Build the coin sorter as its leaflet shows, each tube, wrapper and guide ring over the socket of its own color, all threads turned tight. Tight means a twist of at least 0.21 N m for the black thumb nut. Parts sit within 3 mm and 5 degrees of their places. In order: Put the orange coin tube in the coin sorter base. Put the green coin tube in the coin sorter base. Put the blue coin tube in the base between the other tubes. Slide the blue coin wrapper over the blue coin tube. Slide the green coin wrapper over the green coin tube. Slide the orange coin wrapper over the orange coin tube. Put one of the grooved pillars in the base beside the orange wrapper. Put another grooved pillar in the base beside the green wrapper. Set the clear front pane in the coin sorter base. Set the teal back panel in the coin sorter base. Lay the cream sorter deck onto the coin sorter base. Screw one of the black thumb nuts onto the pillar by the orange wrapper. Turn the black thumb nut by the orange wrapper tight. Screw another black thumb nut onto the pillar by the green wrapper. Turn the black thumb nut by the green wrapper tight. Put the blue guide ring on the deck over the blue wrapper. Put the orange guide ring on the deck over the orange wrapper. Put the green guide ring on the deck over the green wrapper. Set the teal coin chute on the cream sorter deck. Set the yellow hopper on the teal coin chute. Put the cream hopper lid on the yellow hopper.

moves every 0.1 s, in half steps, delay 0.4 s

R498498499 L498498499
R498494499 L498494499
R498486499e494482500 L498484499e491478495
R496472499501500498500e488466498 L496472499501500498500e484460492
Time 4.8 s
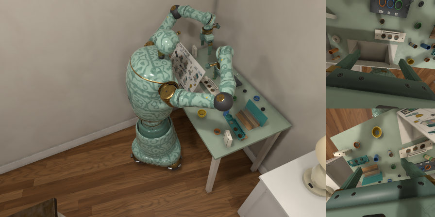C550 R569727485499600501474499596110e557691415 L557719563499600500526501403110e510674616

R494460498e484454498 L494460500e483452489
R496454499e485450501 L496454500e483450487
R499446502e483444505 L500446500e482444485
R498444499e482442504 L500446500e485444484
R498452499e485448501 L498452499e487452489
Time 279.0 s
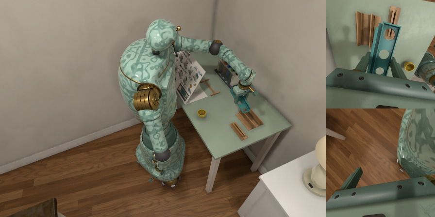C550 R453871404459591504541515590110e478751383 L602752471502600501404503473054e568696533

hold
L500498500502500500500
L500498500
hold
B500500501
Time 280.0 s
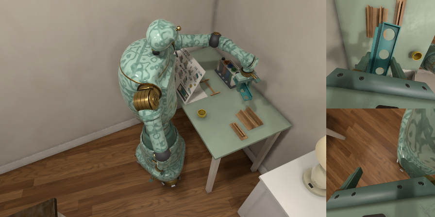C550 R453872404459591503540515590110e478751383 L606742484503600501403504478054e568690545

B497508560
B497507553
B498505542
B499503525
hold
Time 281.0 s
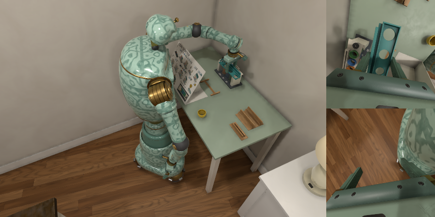C550 R473871410460591491513515598110e504751397 L596742531503600502413503451054e542690578

L500508547500506498500
L500514571500508498500
L499516585500510498500
L501516589502512498500
L501516589503512496500
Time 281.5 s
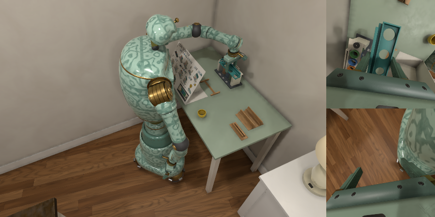C550 R473872410460591491513515598110e504751397 L597743534503600502413504452054e541690579

L499518589503510496500
L499516585502510498500
L502516571500508498500
L501514553500506498500
L501506529
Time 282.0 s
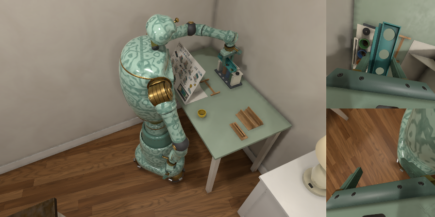C550 R473872410460591491513515598110e504751397 L597747557506600502408506461054e533694591

hold
hold
hold
hold
hold
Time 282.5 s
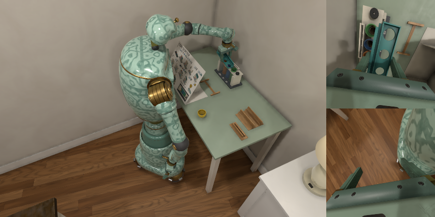C550 R473871410460591491513515598110e504751397 L597751571507600502406507466054e527696598

hold
L498498498
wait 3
Le500492502
Le501476504
Le503464505
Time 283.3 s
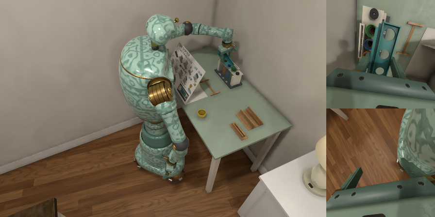C550 R473871410460591491513515598110e504751397 L597751571507600502406507466054e527696598

Le503460505
L500498500500502500500e504460503
Le506460499
Le502464498
hold
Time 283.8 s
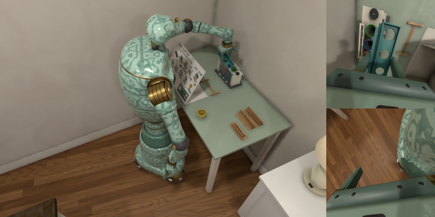C550 R473871410460591491513515598110e504751397 L597751571507600502406507466054e527692598

L500498502
hold
L500498500
hold
L504500503
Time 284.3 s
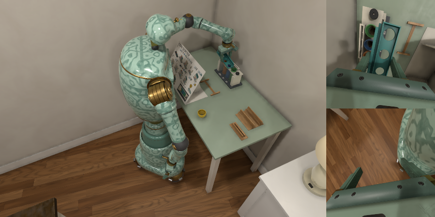C550 R473871410460591491513515598110e503751397 L597751571506600502406507467054e528683598

L522504512500498498500
L539510519
L548514525502498500500
L546516524
L532518516
L517520509
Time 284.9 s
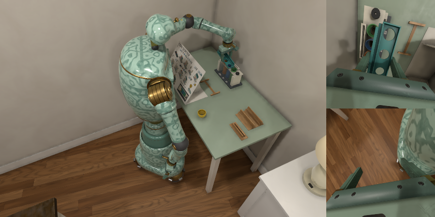C550 R473871410460591491513515598110e503751397 L599751572507600502406507466054e529684597

L506514503
L500508500
L500504500
hold
L498500498
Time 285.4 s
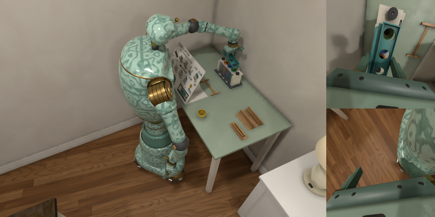C550 R473871410460591491513515598110e504751397 L609756577506600503406507466054e536688589

L499500496
L497500495
L494500497
hold
L496502501500500500500
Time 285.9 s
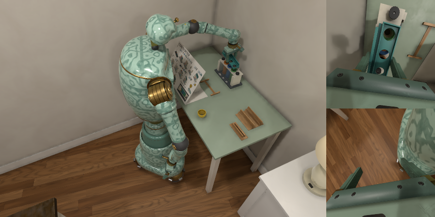C550 R473871410460591491513515598110e503751397 L609758577507600503406507466054e536689588

L496502501
L498504502
L498502500
hold
hold
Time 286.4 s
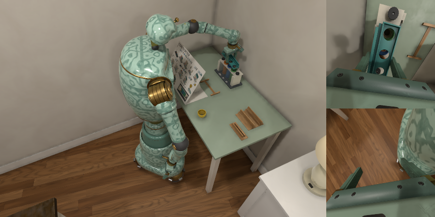C550 R473871410460591491513515598110e503751397 L609758577507600503407508465054e535689589

L500500500499500506500
L502502500496500510500
L502506500496500510500
L502506502496500510500
L500504500
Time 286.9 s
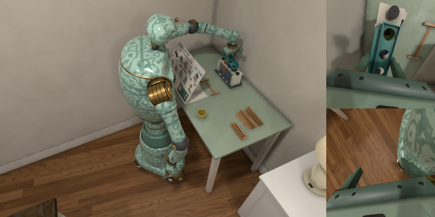C550 R473871410460591491513515598110e504751397 L609759577507600503407508465054e535689589

L500504500
L498504502
L498504500
hold
hold
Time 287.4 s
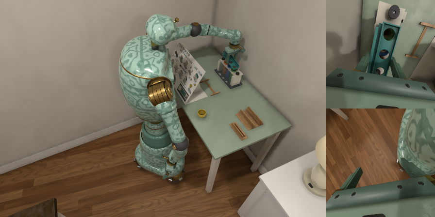C550 R473871410460591491513515598110e503751397 L609760577499600500406499465054e539691583

L498500500500500500510
hold
hold
hold
hold
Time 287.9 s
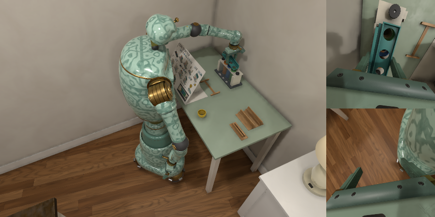C550 R473871410460591491513515598110e503751397 L609761577500600500406500465054e539692583

L500498500
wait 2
L500470500
L499444496
L490446476e495462517
L480460450
L470470428500496502500
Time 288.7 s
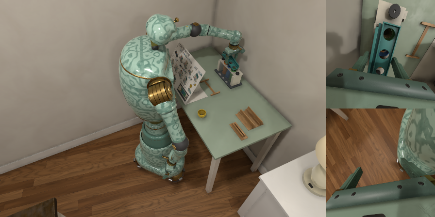C550 R473871410460591491513515598110e503751397 L609761577499600500406499465064e539692583

L463476410500492502500
L456484403500484502500
L452490402498476500500
L450494404498470500500
L448500404498470502513
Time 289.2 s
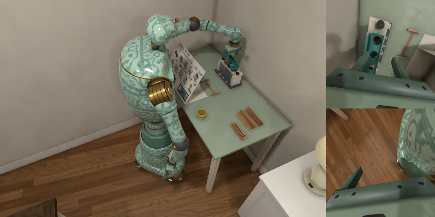C550 R473871410460591491513515598110e504751397 L605749565500600501407500463064e537683587

L446504403498470502500e512478478
L443510407500472502500
L443514409500472502500
L441520410498470502500
L440522414498470500500
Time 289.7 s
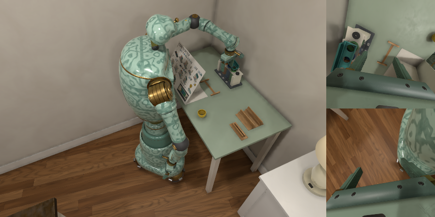C550 R473871410460591491513515598110e504751397 L591747539500600501419500442077e538678586

L440526416498472500500
L439532418498472502500
L437538420500472502500
L436542424500472500500
L438544426498470500500
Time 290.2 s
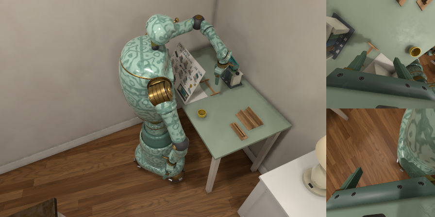C550 R473871410460591491513515598110e504751397 L576752514500600501438500422077e543675576

L437550430498470502500
L438556434498472502500
L442562439500480500500
L447566444500490500500
L461564459498496500500
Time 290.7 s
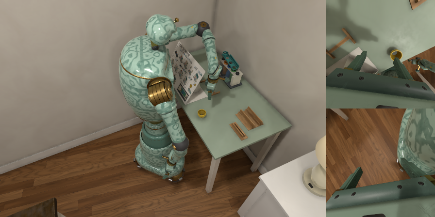C550 R473871410460591491513515598110e504751397 L559764493500600501462500408077e549678559

L476554475
L488532490
hold
hold
hold
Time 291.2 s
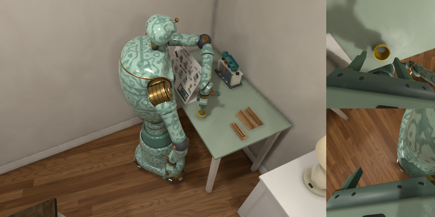C550 R473872410460591491513515598110e504751397 L545781479499600501474500403077e550689542

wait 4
L500514502
L502530502
L500534502
L500530502
L500518500
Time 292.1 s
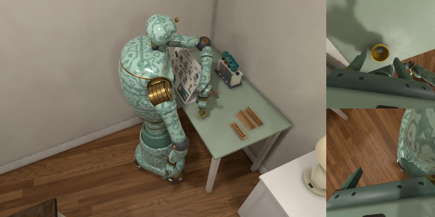C550 R473871410460591491513515598110e504751397 L544784478499600500474500403077e549693540

hold
hold
L500498502500500500491
hold
hold
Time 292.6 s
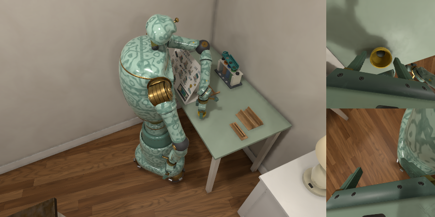C550 R473871410460591491513515598110e504751397 L545791479499600500474500403077e548698540

hold
L500500500500500500480
hold
hold
hold
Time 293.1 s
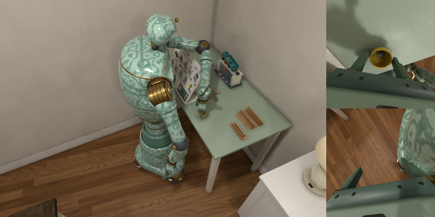C550 R473871410460591491513515598110e504751397 L545791479499600500474500403068e548698540

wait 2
L500494500
L502484502
L512466510
L527448521
L544434536500498500500
L557428548
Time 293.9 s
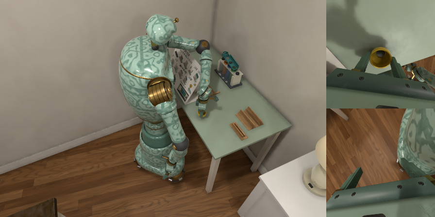C550 R473872410460591491513515598110e504751397 L545791479499600500474500403057e548698540

L561430557502498498500
L560434563
L557438567502498500500
L559442571500496500500
L558444575
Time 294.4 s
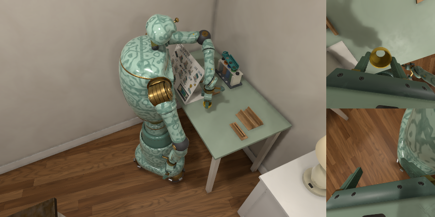C550 R473871410460591491513515598110e504751397 L556774488500600500475500403057e550687549

L553446578502498498500
L551450582502498498500
L550452586
L547454589500498498500
L545458593502496498500
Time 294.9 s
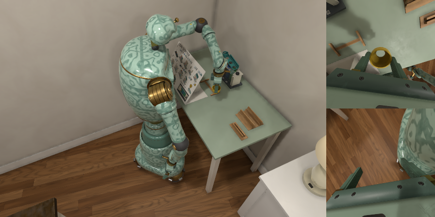C550 R473871410460591491513515598110e504751397 L571758507500600500477500403057e547676567

L540462594
L538464596502498500500
L538468598500498498500
L535472602500496498500
L531476603
